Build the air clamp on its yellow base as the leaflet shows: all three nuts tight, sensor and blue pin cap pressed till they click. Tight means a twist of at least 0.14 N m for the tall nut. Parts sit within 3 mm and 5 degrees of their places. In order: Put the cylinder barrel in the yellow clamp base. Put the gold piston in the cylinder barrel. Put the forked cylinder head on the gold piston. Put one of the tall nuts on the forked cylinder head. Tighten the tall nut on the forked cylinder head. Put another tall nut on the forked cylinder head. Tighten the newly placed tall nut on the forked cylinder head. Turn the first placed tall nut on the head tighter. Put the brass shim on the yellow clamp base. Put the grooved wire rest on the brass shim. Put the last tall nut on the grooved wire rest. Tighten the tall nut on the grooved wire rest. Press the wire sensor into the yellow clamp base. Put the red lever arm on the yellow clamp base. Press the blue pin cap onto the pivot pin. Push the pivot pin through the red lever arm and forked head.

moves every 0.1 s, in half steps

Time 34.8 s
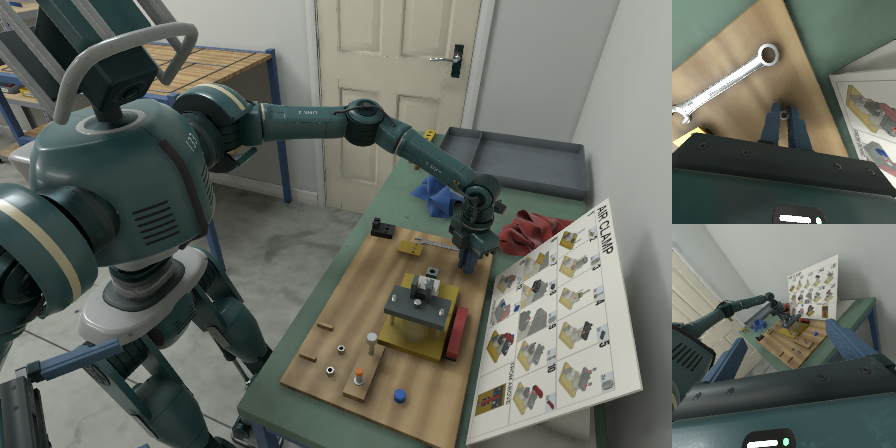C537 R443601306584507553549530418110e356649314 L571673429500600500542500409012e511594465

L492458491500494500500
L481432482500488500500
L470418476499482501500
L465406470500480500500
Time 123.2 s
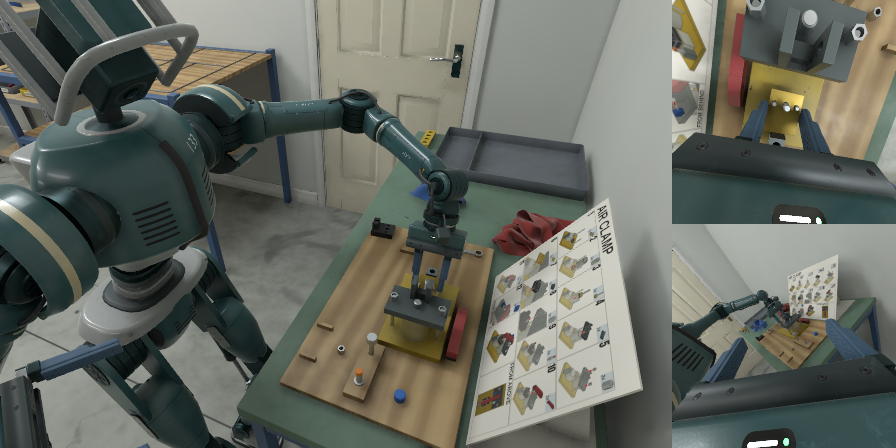C537 R443601306584507553549530418110e356649313 L543658401487594469408500539043e508592478

L500500500
hold
L500500500500500500510
hold
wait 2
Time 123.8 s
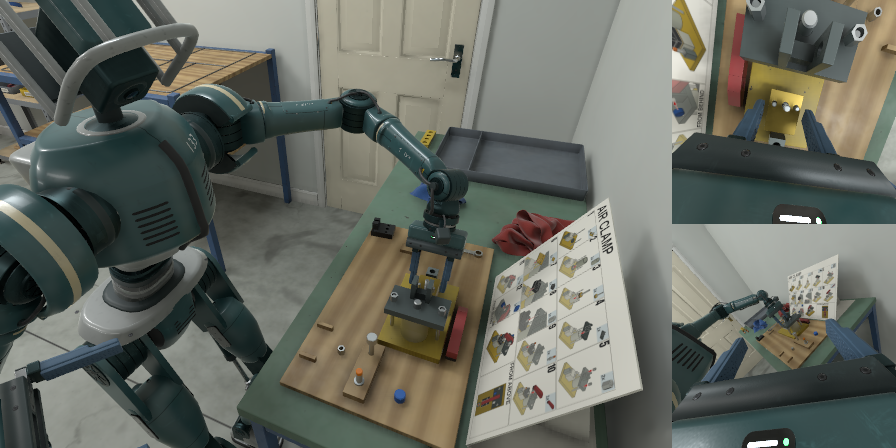C537 R443601306584507553549530418110e356649313 L543658401487594469408500539053e508592477

hold
hold
L498484507504488502500e498482507
L495468515511476503500
L493464528517458504500
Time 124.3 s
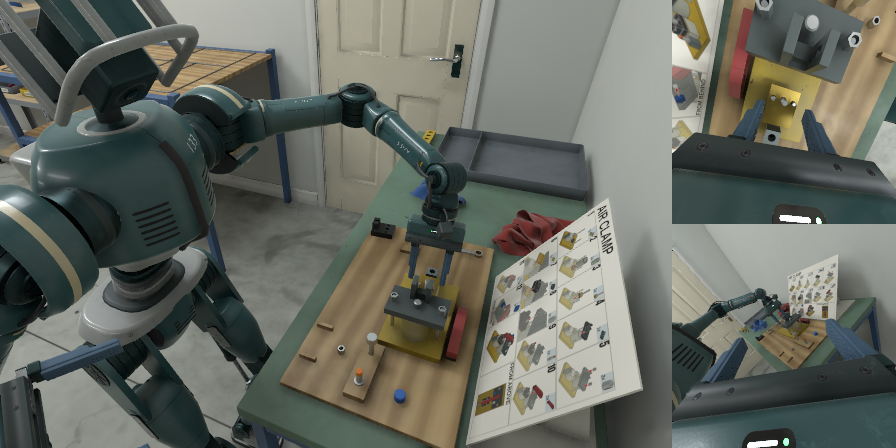C537 R443601306584507553549530418110e357650313 L542654403489595472404497528053e507588479

L491476538521442505523
L491486543521434502500
L491494546519432497500
L491498546516434491500
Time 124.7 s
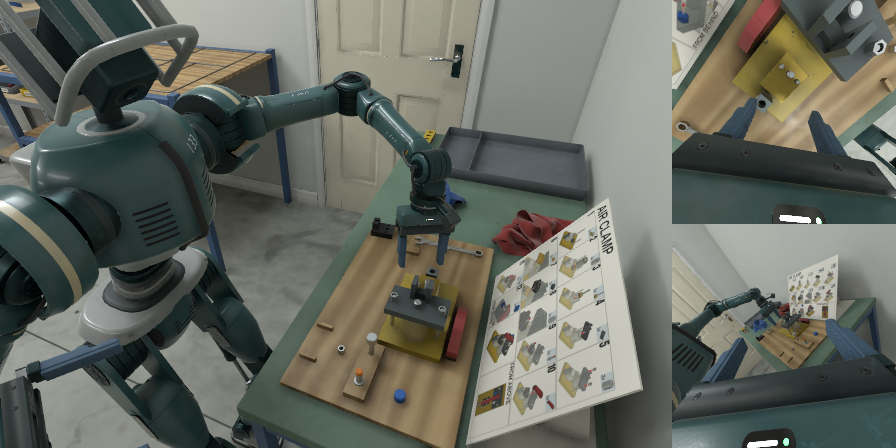C537 R443601306584507553549530418110e357650313 L540652412499599483402496480076e505584484

L491500546515434489500
L491500546513434491500
L491500546513434491500e489484518
L489500548515434489500
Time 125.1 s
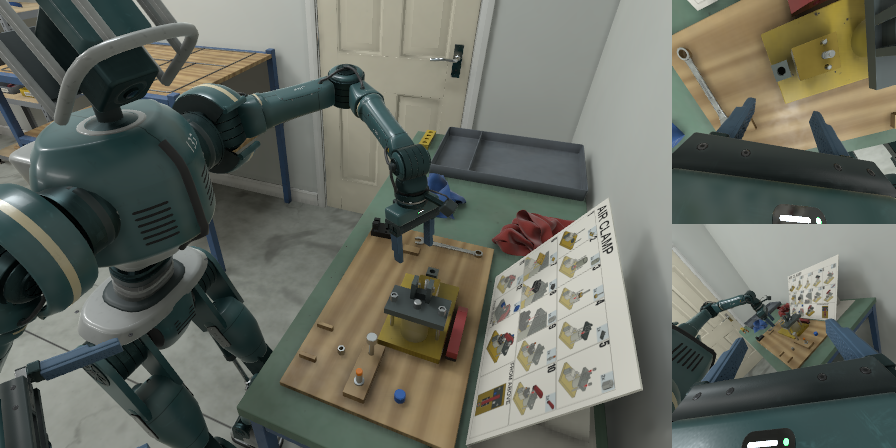C537 R443601306584507553549530418110e357649313 L538651422511599496422506438076e502581490

L488500546513434488500
L486500547513434488500
L488498549513434491500
L488500549512434489500
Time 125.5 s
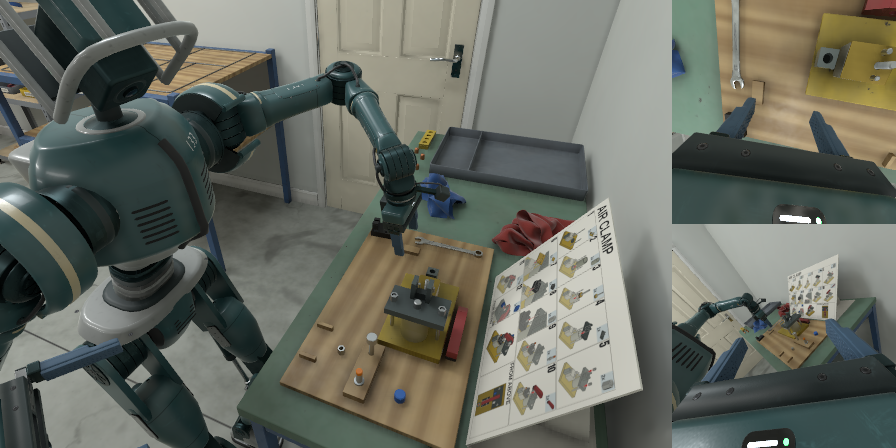C537 R443602306584507553549530418110e356649314 L535651432517598513460519410076e500580492

L486502547512432486500
L485502549512432484500e499498501
L485502549511434482500e497496503
L485504549510434478500e497500503
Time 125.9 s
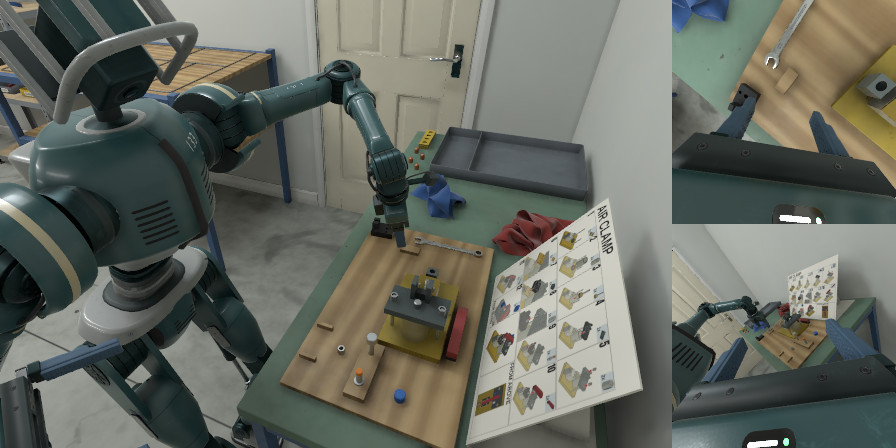C537 R443602306584507553549530418110e356649314 L532652442518594530509528405076e499580494

L483508547510434475500
L486510547507434472500
L486512547507436469500
L486512545507438466500
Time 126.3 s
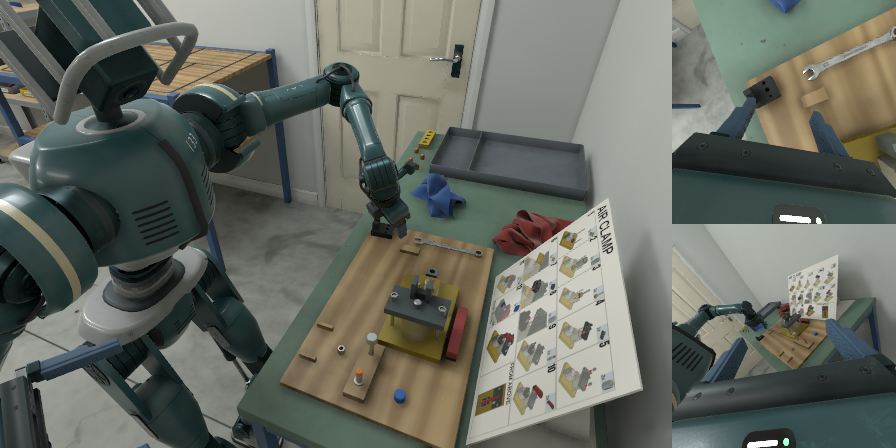C537 R443601306584507553549530418110e356649314 L528654452520587544557527422076e498582495

L486514545508440464500
L486516545508442461500
L485516543508444461500e501508499
L488514538506450465500
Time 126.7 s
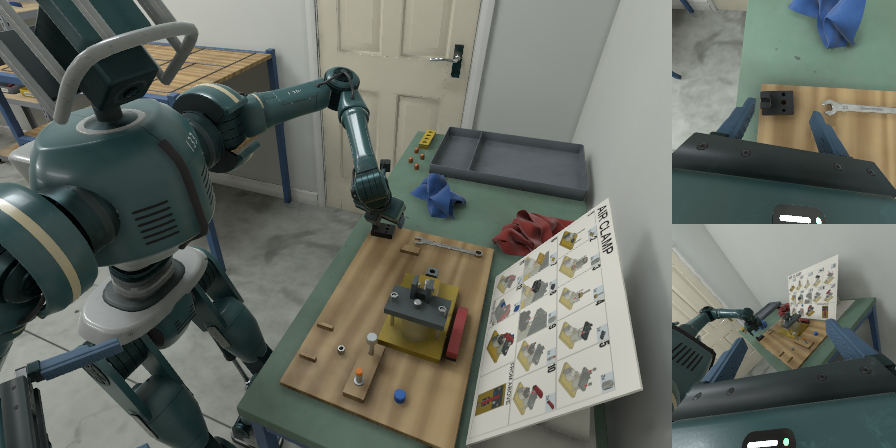C537 R443601306584507553549530418110e356649314 L525657461521579558588510454076e498585496

L491510529506458471500
L495508518504474483500
L498504507502490493500
hold
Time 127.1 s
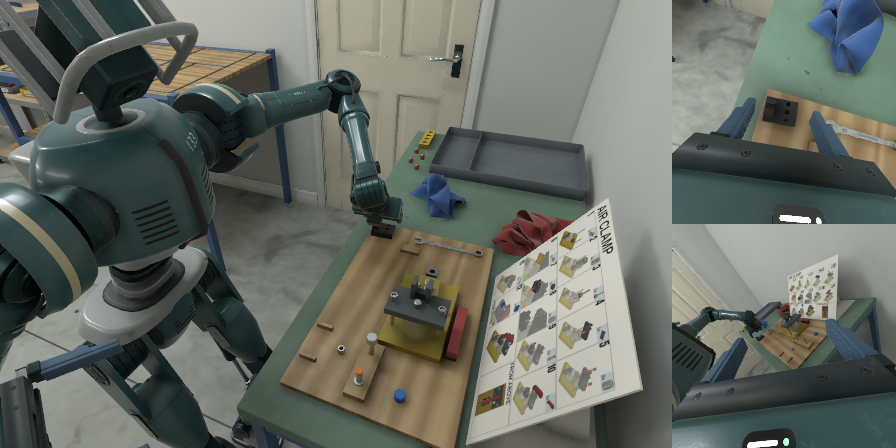C537 R443601306584507553549530418110e356649314 L524659464520575563595501469076e498586496

hold
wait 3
L501520504
L504540510
L505548514
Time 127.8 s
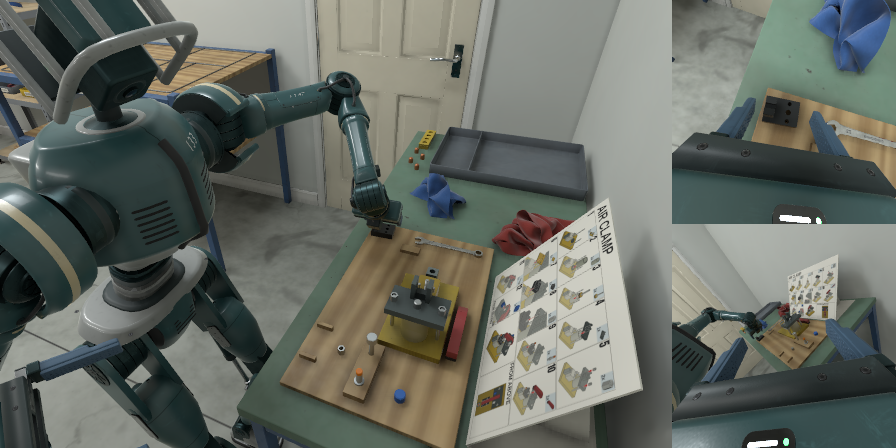C537 R443601306584507553549530418110e356649314 L525663465520575563595501469076e499588495

L505544514
L504538510
L503528506
L501514504
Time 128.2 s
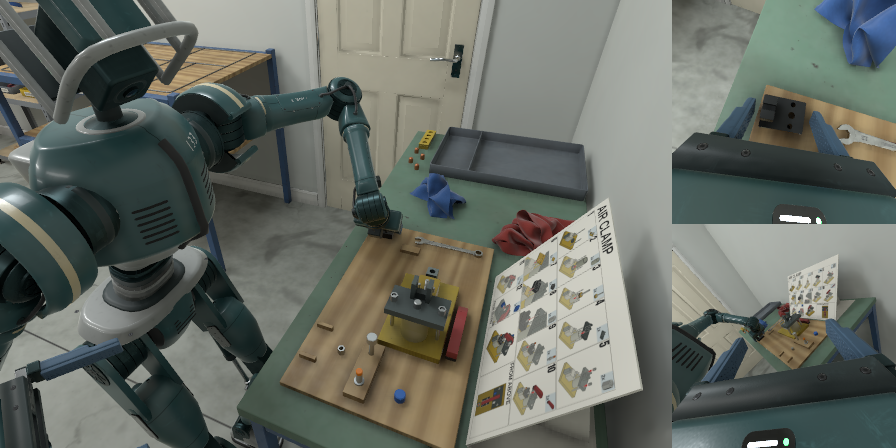C537 R443601306584507553549530418110e356649314 L525671468520575564595501469076e499591495

hold
hold
L500500500500500500460
L500500500500500500460
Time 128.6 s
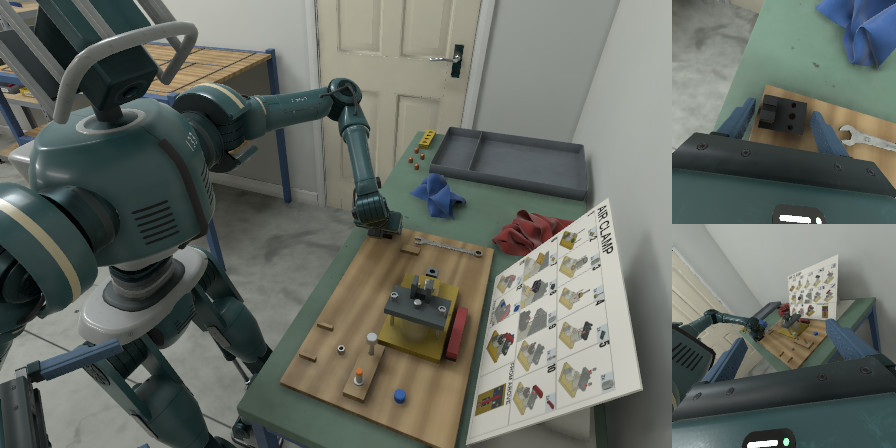C537 R443601306584507553549530418110e356649314 L525671468520575563595501469075e499591495

L500500500500500500460
L500500500500500500460
L500500500500500500460
L500500500500500500490
L500500500500500500490
L500500500500500500490
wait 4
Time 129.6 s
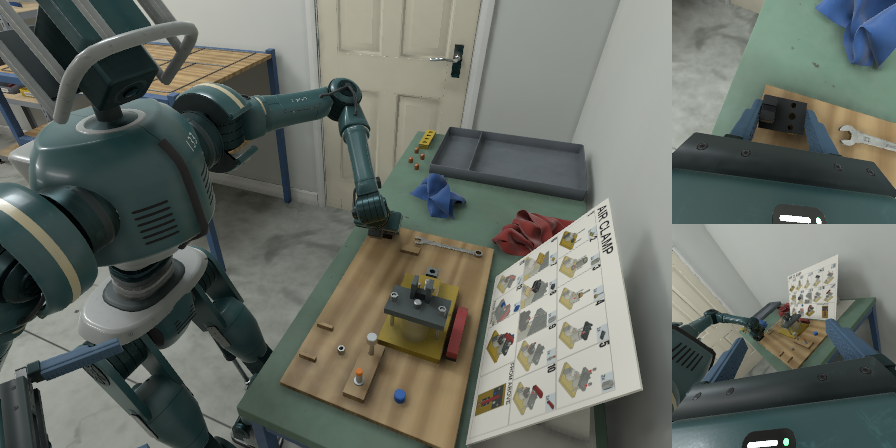C537 R443601306584507553549530418110e356649314 L525671468520575563595501469057e499591495

L502484493499508501500
L505466485497516503500
L510452472496524504500
L512448465494532505500
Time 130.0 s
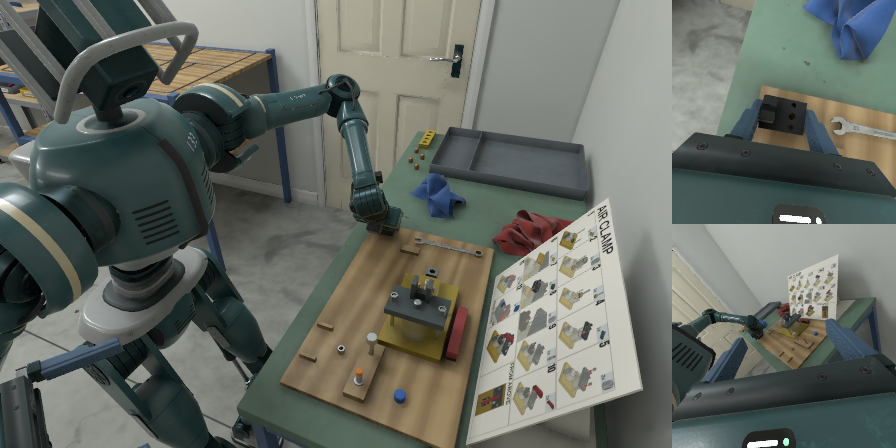C537 R443601306584507553549530418110e356649314 L526666465525577559591502459058e498589497

L513450461493536507500e491472511
L513452461493538507500e491470511
L512452460494538505500
L512454457494538505500
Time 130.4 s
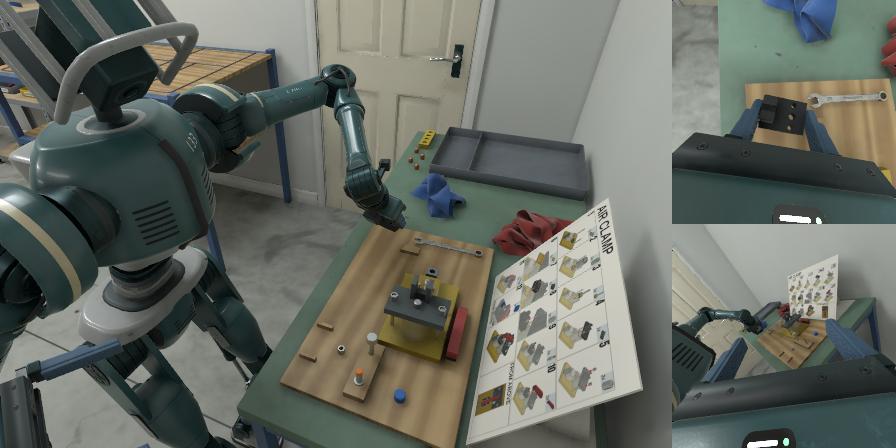C537 R443601306584507553549530418110e356649314 L529656457536581546577503436057e496583499

L512458457494538505500
L514464455494538505500
L515468451494538503500
L514474447496538501500
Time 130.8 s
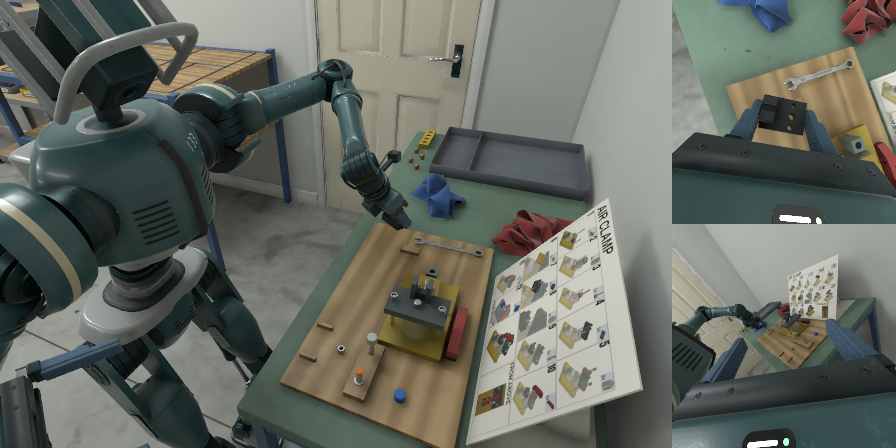C537 R443601306584507553549530418110e356649314 L532648447544584531556502417057e495581500

L514480444497538500500
L514486441497538500500
L516490440497538497500
L516494437497540497500e512490481
